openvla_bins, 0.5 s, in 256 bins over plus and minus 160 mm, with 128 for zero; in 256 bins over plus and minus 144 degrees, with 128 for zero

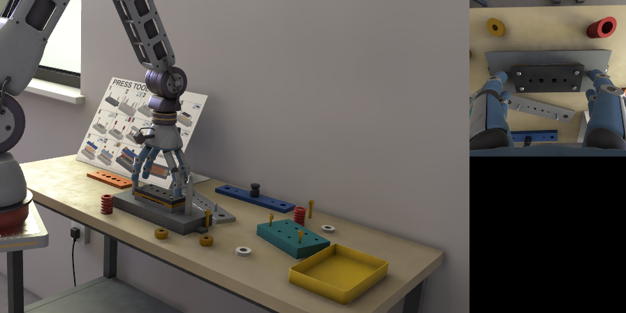R -181 64 1386, -8 97 24, -78 -21 58, 126, tips 18 -73 147, 18 75 146, -18 76 146, -18 -76 146. Camera 1308, 8 -97 -25

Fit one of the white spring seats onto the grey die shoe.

158 75 89 127 144 132 198 128 136 128 128 114 128 128 114 128 128 142 128
